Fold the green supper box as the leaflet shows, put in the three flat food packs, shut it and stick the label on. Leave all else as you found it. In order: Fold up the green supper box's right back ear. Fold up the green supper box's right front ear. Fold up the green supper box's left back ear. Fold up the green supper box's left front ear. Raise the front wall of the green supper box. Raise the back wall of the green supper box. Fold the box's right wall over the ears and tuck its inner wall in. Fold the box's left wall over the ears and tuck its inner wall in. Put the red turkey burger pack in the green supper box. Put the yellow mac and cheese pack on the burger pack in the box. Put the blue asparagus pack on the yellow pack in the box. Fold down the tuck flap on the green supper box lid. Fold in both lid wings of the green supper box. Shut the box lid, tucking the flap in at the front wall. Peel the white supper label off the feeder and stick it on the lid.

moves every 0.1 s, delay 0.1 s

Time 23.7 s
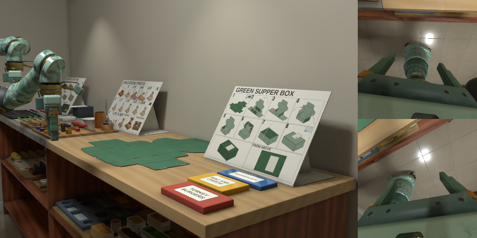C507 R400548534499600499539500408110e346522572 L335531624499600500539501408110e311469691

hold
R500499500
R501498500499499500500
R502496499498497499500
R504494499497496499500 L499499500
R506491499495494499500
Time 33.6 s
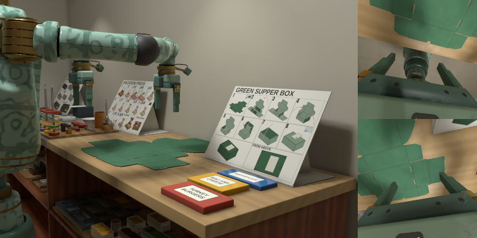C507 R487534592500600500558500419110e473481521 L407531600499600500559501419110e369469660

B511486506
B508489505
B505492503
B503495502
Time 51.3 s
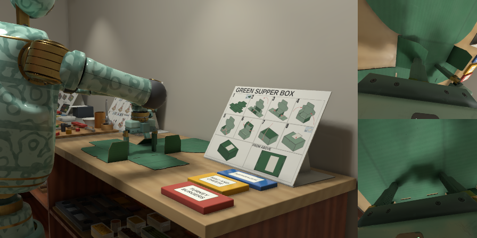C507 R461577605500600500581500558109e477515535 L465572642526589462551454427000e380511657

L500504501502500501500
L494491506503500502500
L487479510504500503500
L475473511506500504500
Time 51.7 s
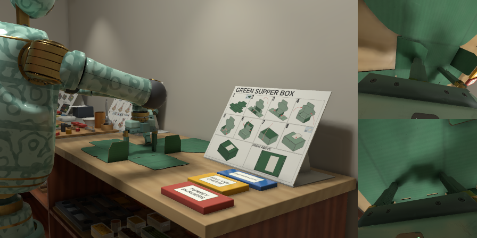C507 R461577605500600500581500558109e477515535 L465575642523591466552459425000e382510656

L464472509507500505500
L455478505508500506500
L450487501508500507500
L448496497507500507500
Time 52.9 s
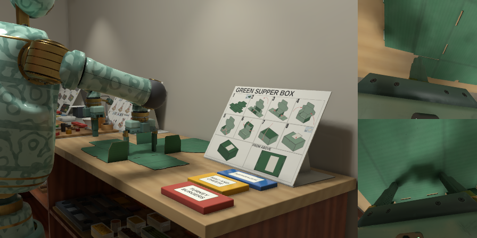C507 R461577605500600500581500558109e477515535 L407569641501600499557498418000e343496672

L490522497
L497518499
L500512500
hold
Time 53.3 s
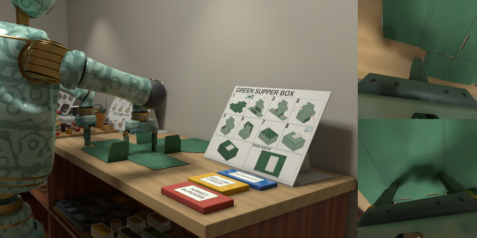C507 R461577605500600500581500558109e477515535 L400578639500600500557500418000e340500671

L501503501
hold
hold
L503503496
L505503492
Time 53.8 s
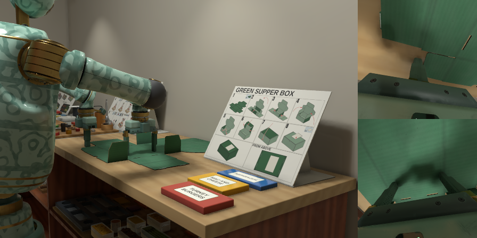C507 R461577605500600500581499558109e477515535 L400578639500600500557500418000e340501671

L505502491
L504501494498499499500
L503498497494499496500
L503494497489500493500
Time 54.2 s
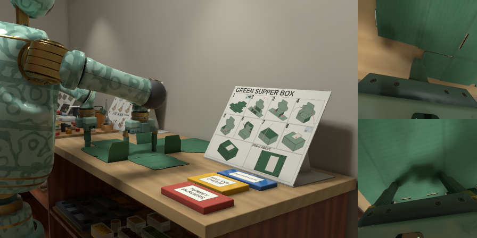C507 R461577605500600500581500558109e477515535 L401578637500600499557499418000e342501671

L503491497485500489500
L504489497481500486500
L505487495479500485500
L507484493479500484500
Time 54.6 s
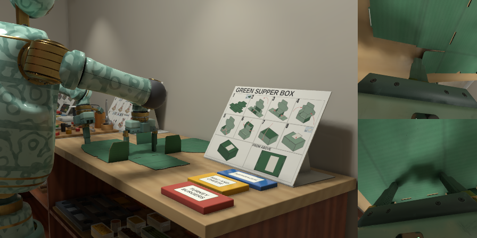C507 R461577605500600500581500558109e477515535 L402575636513597479555475421000e329501671

L510481489482500486500
L514479484486500489500
L519481477490500493500
L523487471494500496500
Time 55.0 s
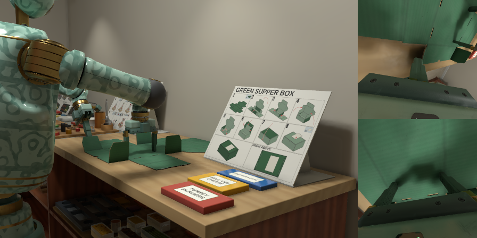C507 R461577605501600500581499558109e477515535 L406566631532583454547444432000e320501669

L527497465501500501500
L527504463506500504500e549502506
L523514468508500505500
L518522476508500505500
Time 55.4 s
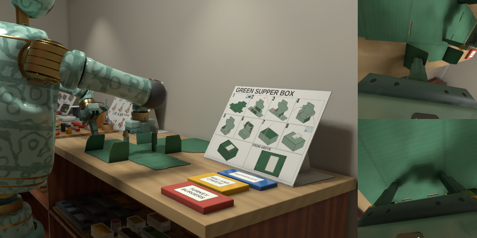C507 R461577605500600500581500558109e477515535 L416566616530585456548447430000e334503671

L511523486507499505500
L506518493505499504500
L502511498503500502500
L500504500
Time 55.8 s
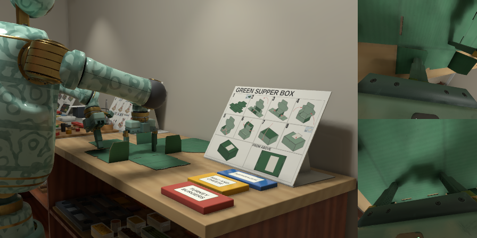C507 R461577605500600500581500558109e477515535 L420574610524590465552457426000e349506670

L496492505
L493481510501502501500
L491470512504511502500
L490462512507521504500
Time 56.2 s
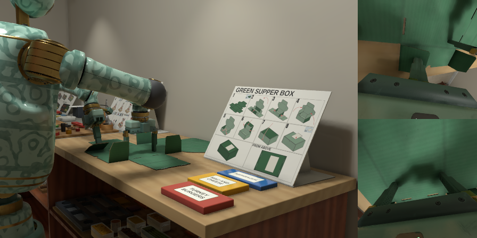C507 R461577605500600500581500558109e477515535 L418569613522591466550459423000e348504670

L491460508510528505500
L494465504511529505500
L497479502507519504500
hold
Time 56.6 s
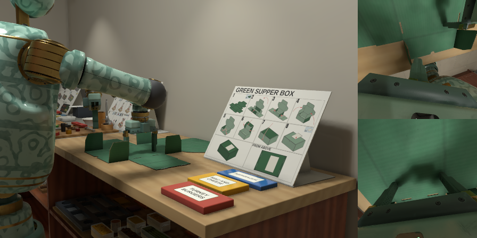C507 R461577605500600500581500558109e477515535 L415554616506596474519473406000e352492671

hold
hold
hold
hold
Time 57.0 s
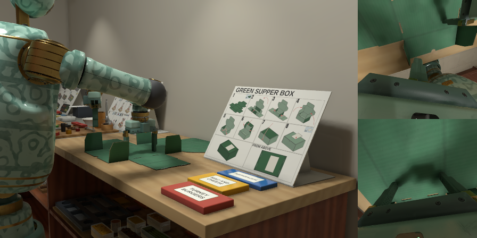C507 R461577605500600500581500558109e477515535 L415553616504597474517474405000e353490670

hold
L501501502
hold
hold
hold
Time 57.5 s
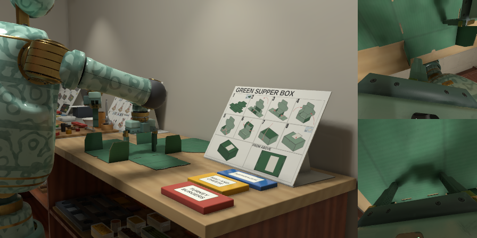C507 R461577605500600500581500558109e477515535 L415553616504597474517474405000e353490670

L497501501503513499540
L494503501505526497540
L494507501507537496540
L496511502509544496540
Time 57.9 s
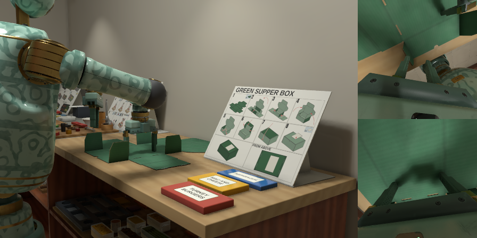C507 R461577605500600500581500558109e477515535 L413554616501598478491479403052e354491670

L498514501510548496538
L500515501510548495500
L500514501510546496500
L500514501509540496500
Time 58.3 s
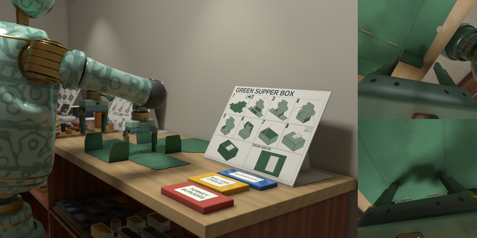C507 R461577605500600500581500558109e477515535 L412560617498600493428494431090e360495669

L501515501505525498500
L501514501
L501514501
L500514500
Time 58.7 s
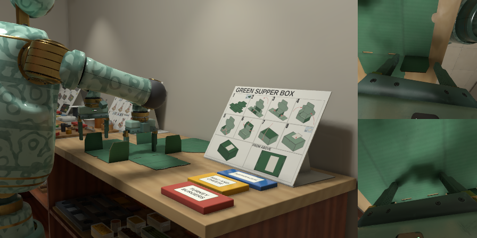C507 R461577605500600500581500558109e477515535 L413566617499600500410499456090e362500667

L500514500
L500513500
L501510501
L501507502
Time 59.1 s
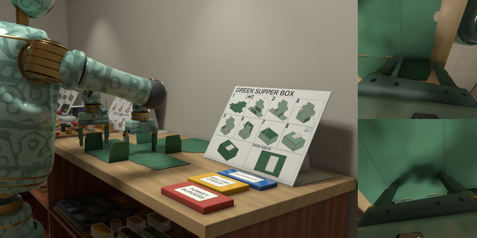C507 R461577605500600500581500558109e477515535 L413572617499600500410499455090e362504667

L505503505
L510499507
L510492507
L509485507
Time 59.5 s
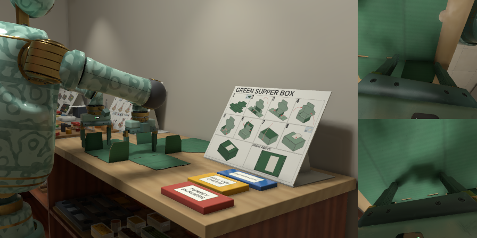C507 R461577605500600500581500558109e477515535 L415573618499600499410499456091e363505667

L511480509
L515477512
L520477516501497498500
L524479521501494498500
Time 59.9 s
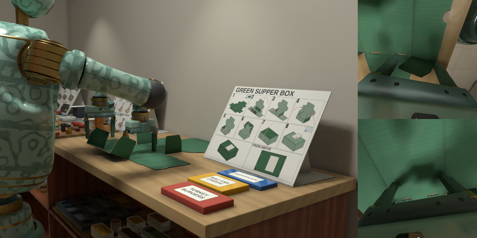C507 R461577605500600500581499558109e477515535 L419564622498600499411498455092e364499667

L528484525501493499500
L529490526501492499500
L527497524501493498500
R498506499 L524502521501495498500
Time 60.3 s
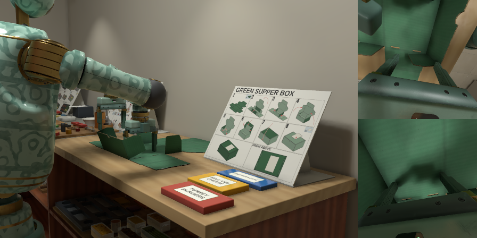C507 R461577605500600500581499558109e477515535 L430558631498600499416498445091e367495666

R499496501 L517507515501497499500
R499483503 L510509508
R497463505 L504508503
R493450507
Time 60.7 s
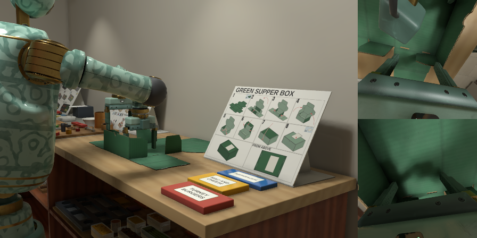C507 R461572606500600500581500558110e477513535 L436559635498600498418497443092e371495665

R489451507
R485459506
R488475503
R493489500
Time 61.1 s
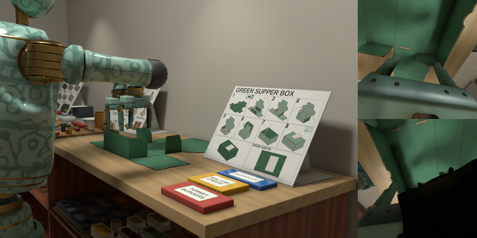C507 R455552608500600501581499558110e478500539 L436559635497600498418496443092e371496664

hold
R500500500
hold
R501501501
R499501501500500500460
R489501497499500501460
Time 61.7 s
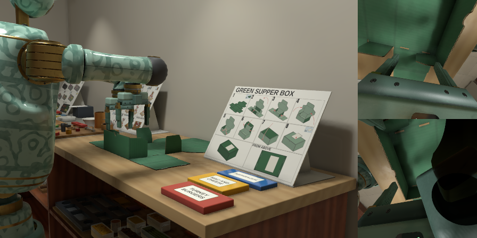C507 R454551608500600500581500558110e478497539 L436559635497600498418496443092e371496664

R478503494499500502462
R472513493499500502500
R473527494498500503500
R486540499497501503500
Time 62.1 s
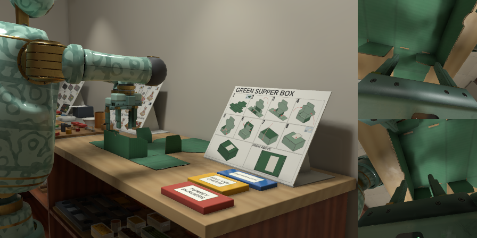C507 R446553606498600500581502558054e477498540 L436559635497600498418496443092e371496664

R499546503498501503500
R504542503499500502500
R503533502
R502525501 L504506503
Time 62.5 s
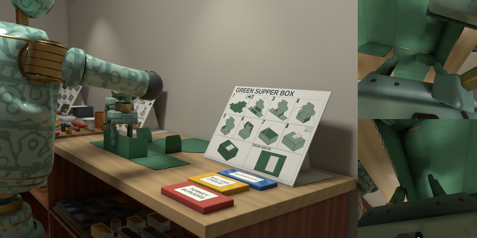C507 R442571606494600496582507557054e474510542 L436559635497600498418496443092e371496664

R502520501 L504503504
R502513501 L508493506
L513483510502499497500
L524481516501497498500
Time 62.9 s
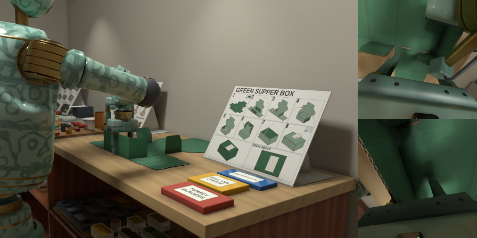C507 R442577606496600497582505558054e473514541 L437558636498600499418498442090e372495664

L535486524500494499500
L542494529500492500500
L543500529500492500500
L536514525501493499500
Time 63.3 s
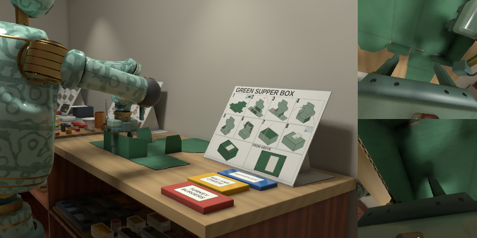C507 R442577606496600498582504558053e473514541 L450551645499600499423499436090e380492660

L528529520501495499500
L516539512
L506542504
L501538501
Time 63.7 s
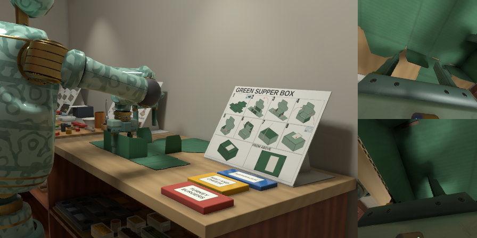C507 R442577606496600498582504558053e473514541 L462561653499600500428499431090e391499651

L499529500
L495516497
L491504494
L492492495
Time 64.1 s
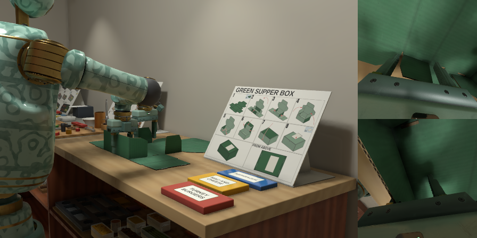C507 R442577606496600498582504558053e473514541 L461573652500600500428500431090e390506650

L493486496499500501500
L491482493498500503500
L487479491497500504500
L483478489496501505500
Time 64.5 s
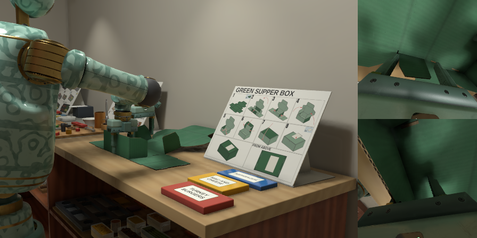C507 R442577606496600498582504558053e473514541 L458569650500600501428500431092e387503654

L479480487495504506500
L475484486496508505500
L472489485497510503500
L472495485498508501500e480492513
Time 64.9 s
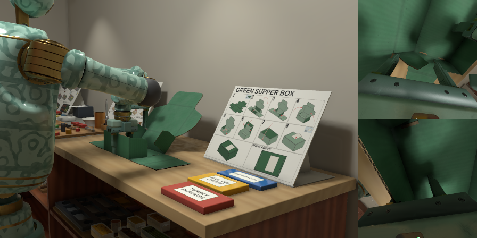C507 R442577606496600498582504558053e473514541 L449558645494600496424493436091e382497658

L475500485498506501500
L479504487499503501500
L483507489500501500500
L490508494501500499500
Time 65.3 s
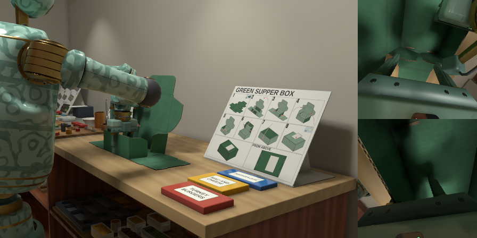C507 R442577606496600498582504558053e473514541 L439557639495600496418493443090e373495663

L496509498501500498500
L499510500501500499500
L500510501
hold
